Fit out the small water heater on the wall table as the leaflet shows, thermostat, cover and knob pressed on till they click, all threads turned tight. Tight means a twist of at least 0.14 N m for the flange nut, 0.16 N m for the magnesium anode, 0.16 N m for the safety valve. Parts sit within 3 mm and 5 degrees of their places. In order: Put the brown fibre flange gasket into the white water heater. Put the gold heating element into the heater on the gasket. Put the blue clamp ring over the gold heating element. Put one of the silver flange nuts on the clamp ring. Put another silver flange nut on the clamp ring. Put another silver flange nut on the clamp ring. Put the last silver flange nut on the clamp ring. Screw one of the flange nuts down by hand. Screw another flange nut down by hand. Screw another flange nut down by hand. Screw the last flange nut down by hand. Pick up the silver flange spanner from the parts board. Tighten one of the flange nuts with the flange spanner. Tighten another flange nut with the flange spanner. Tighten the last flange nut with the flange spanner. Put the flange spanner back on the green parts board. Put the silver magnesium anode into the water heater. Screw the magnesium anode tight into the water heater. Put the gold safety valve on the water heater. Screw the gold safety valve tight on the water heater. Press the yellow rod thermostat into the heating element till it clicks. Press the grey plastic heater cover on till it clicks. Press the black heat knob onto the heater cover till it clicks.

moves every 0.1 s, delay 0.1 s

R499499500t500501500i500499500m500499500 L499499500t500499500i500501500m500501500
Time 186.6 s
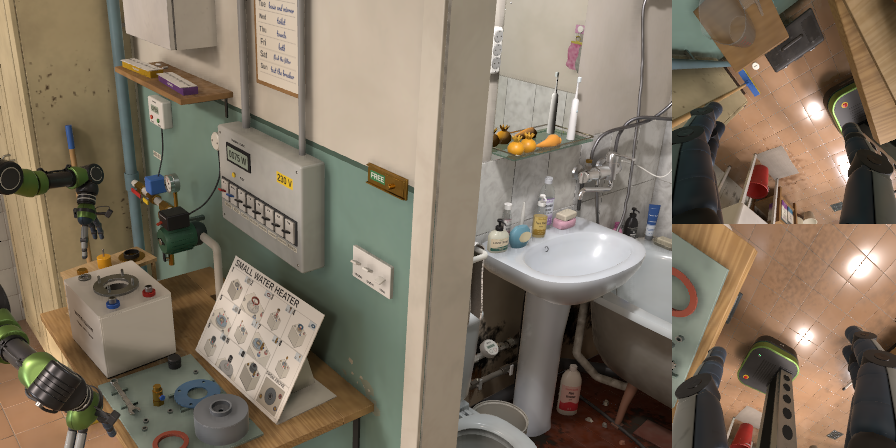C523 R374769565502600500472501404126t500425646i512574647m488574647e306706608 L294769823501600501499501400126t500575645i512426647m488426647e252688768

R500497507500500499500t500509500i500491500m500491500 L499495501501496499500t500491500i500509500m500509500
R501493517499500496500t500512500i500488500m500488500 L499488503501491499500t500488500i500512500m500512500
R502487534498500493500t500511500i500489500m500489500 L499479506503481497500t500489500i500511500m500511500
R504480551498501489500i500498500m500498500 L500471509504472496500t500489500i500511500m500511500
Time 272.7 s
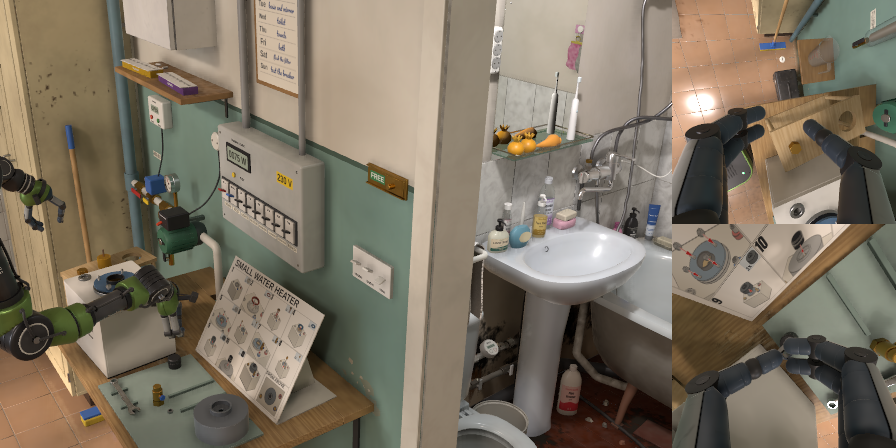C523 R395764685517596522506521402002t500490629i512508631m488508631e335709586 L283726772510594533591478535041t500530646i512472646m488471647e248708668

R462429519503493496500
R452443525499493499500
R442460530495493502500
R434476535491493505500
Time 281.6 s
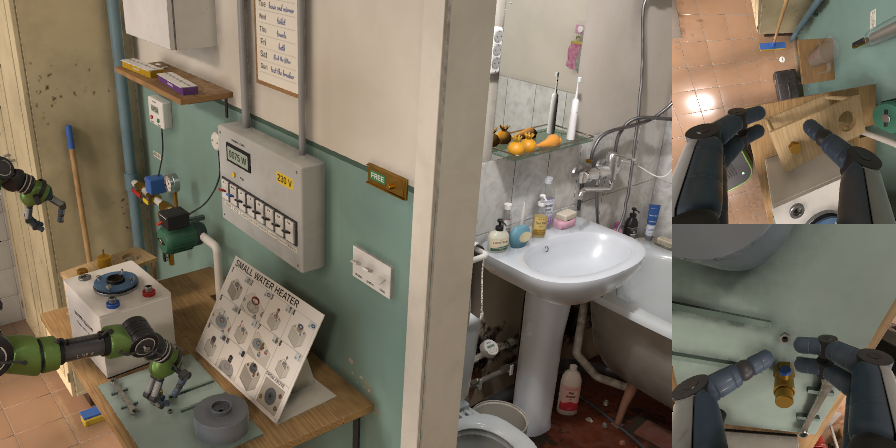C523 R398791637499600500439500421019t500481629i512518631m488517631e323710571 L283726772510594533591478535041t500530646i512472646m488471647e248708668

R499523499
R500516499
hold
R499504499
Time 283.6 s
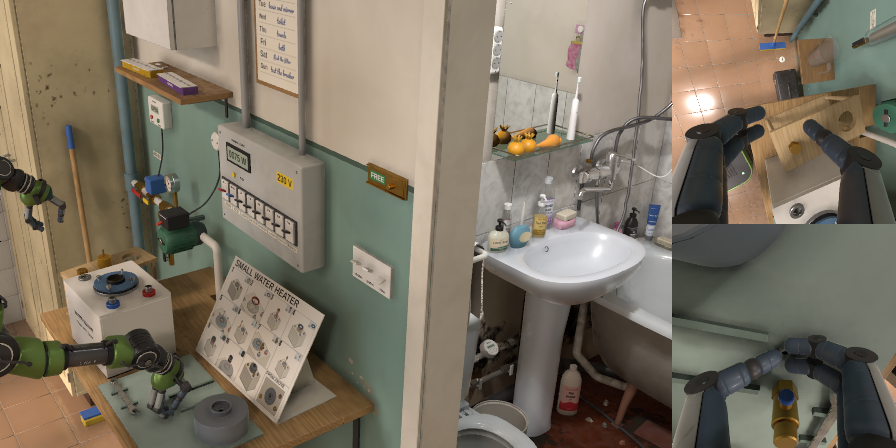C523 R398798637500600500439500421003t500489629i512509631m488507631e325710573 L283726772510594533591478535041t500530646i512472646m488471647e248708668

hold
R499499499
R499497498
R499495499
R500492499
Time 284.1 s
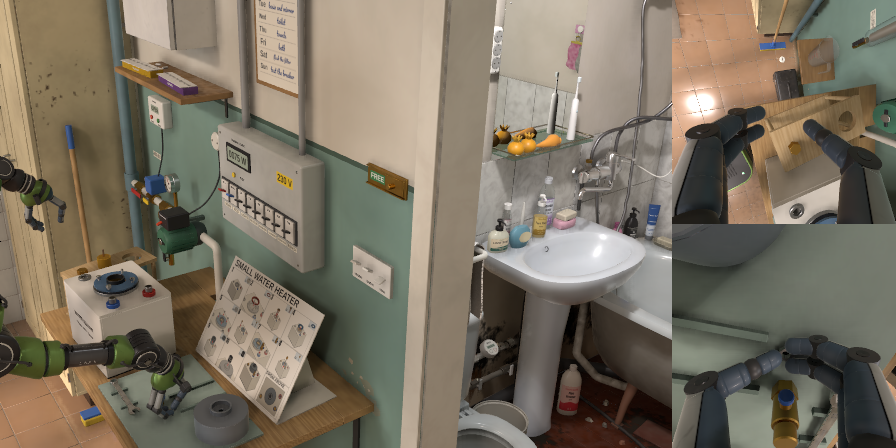C523 R398798637499600500439500421003t500489629i512510630m488508631e325710573 L283726772510594533591478535041t500530646i512472646m488471647e248708668

R500490499
R500490499
R500492499
hold
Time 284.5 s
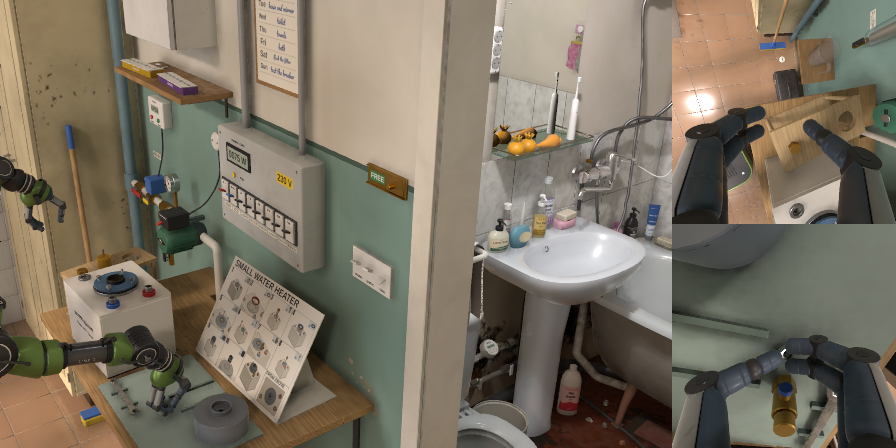C523 R398796637500600500439500421002t500490629i512510630m488508631e324710572 L283726772510594533591478535041t500530646i512472646m488471647e248708668

hold
hold
hold
R500496499500500499500
R499491499501499498500
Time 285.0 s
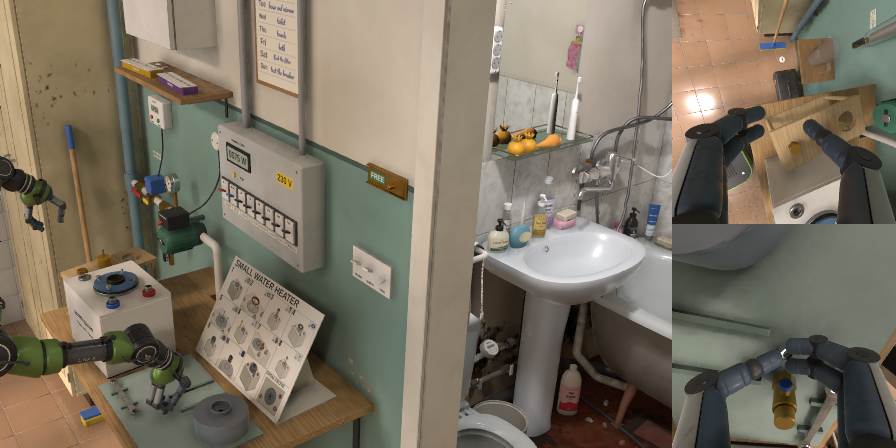C523 R398795637499600500439500421002t500490629i512510630m488508631e324710572 L283726772510594533591478535041t500530646i512472646m488471647e248708668

R499481499503498495500
R498471500505497493500
R494459506507495489500
R489450515509492487500
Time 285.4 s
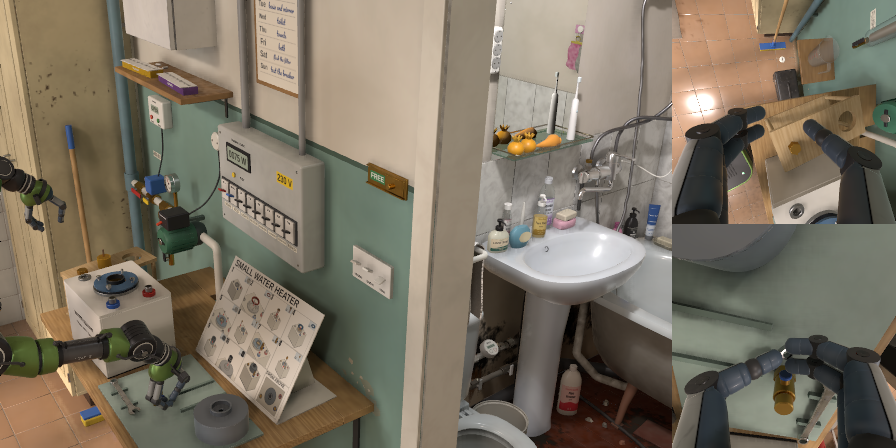C523 R398790637504600503441504420002t500490629i512510630m488508631e321710570 L283726772510594533591478535041t500530646i512472646m488471647e248708668

R481448528511490486500
R475450541511488486500
R470452550511487488500
R467453556510486491500
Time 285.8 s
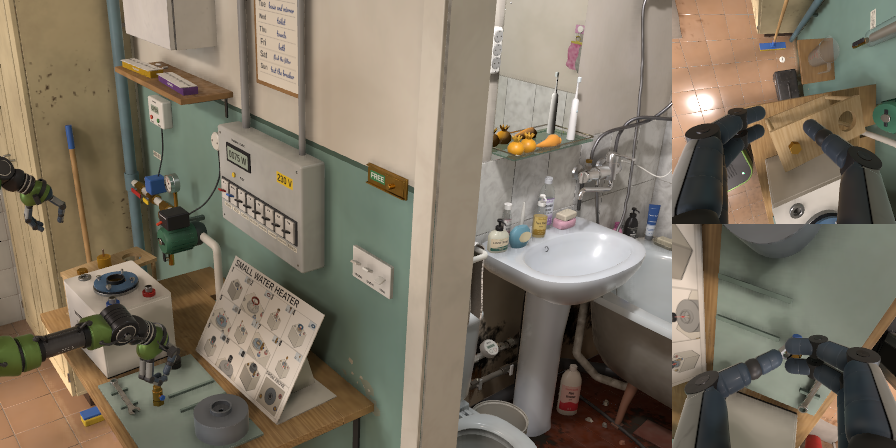C523 R394774645517597514450521416002t500490629i512510630m488508631e315709562 L283726772510594533591478535041t500530646i512472646m488471647e248708668

R466452558508485494500
R466452560505485496500m500499499
R466452560501484498500
R465452560497484501500
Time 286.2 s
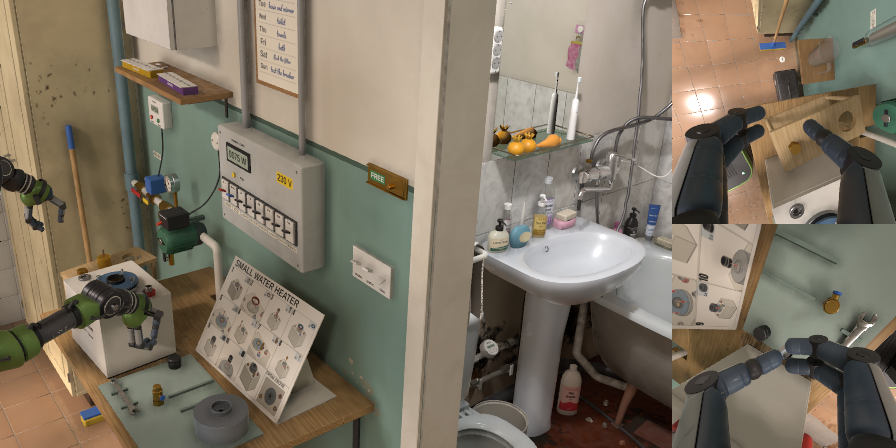C523 R383759664523594526467532411002t500490629i512510630m488507631e318709561 L283726772510594533591478535041t500530646i512472646m488471647e248708668

R465452561493484503500
R465455563490484505500
R464463566486485506500
R462473569482485508500
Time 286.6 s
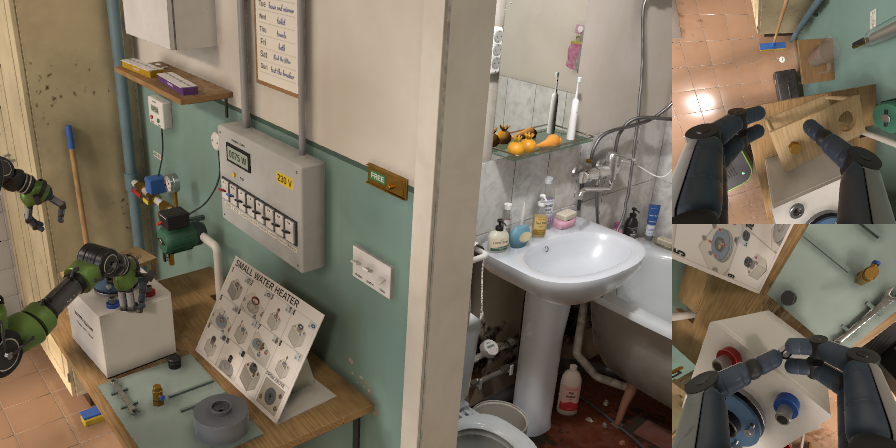C523 R372744683517596524482527405002t500490629i512510630m488507630e327710574 L283726772510594533591478535041t500530646i512472646m488471647e248708668

R461481571479486509500
R461485571477487509500
R464487567477488508500
R467489560478490507500
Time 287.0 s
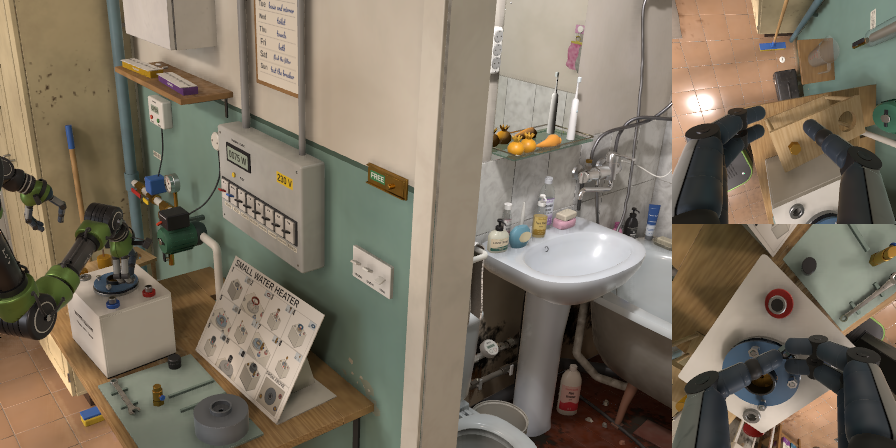C523 R359738706507600504496504400002t500490629i512510630m488507630e334705605 L283726772510594533591478535041t500530646i512472646m488471647e248708668

R473493549480492506500
R478499538482494505500
R485506525485495504500
R490511515488496503500
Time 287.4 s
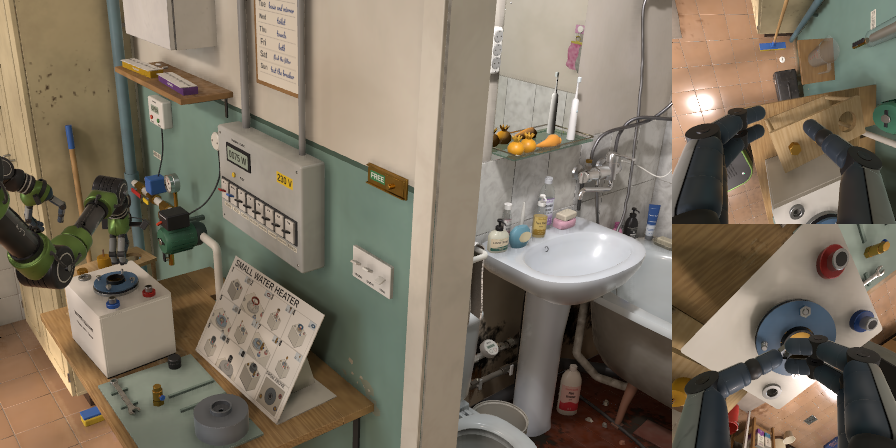C523 R350736723501598480507480402002t500490629i512510630m488507630e336690632 L283727772510594533591478535041t500530646i512472646m488471647e248708667

R495510507493498502500
hold
R499501500499500501500
R500499499
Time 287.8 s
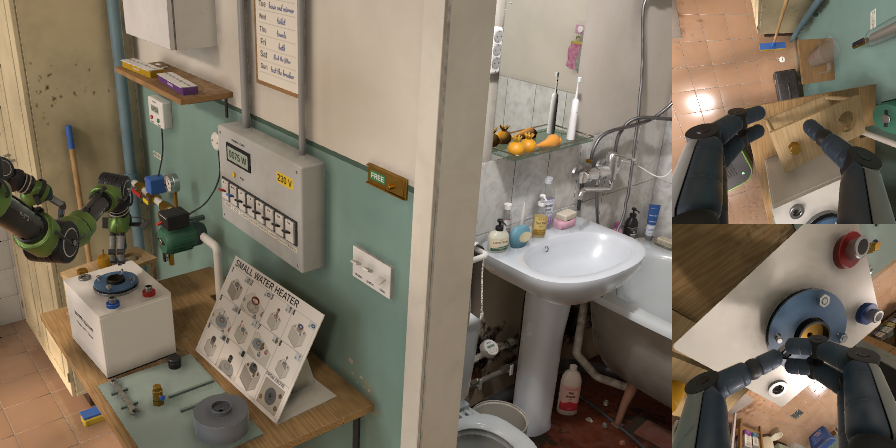C523 R347739727499595469511470405002t500490629i512510630m488507630e337681641 L283726772510594533591478535041t500530646i512472646m488471647e248708667

hold
R500499498501500500500
hold
hold
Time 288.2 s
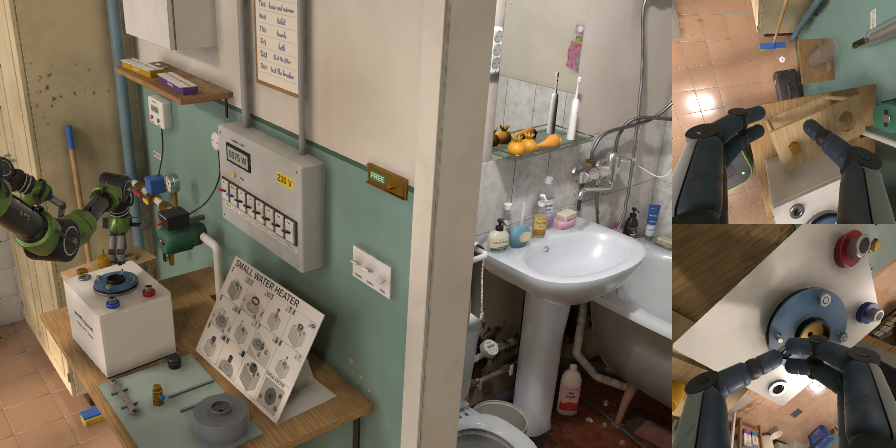C523 R347739727499595469511469405002t500490629i512510630m488507630e337681642 L283726772510594533591478535041t500530646i512472646m488471647e248708667

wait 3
R501499498
R501499497
hold
hold
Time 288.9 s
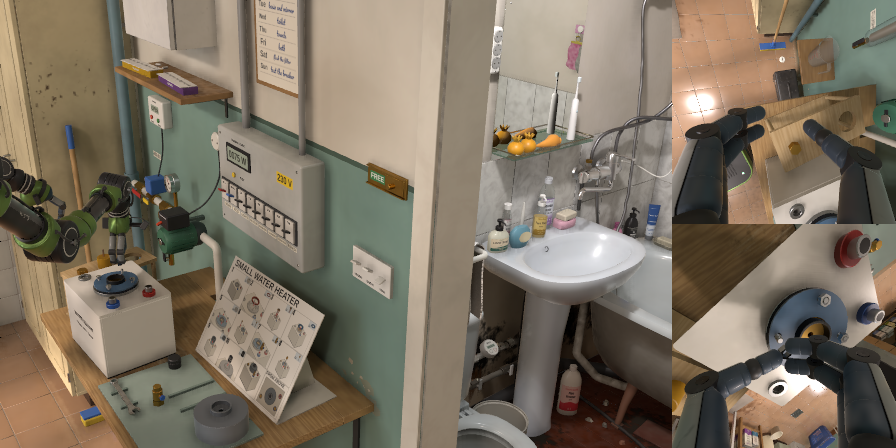C523 R347739727499595470511470405002t500490629i512510630m488507630e337681641 L283726772510594533591478535041t500530646i512472646m488471647e248708667

hold
R502504499497500500500
R504509499495500500500
R504511499
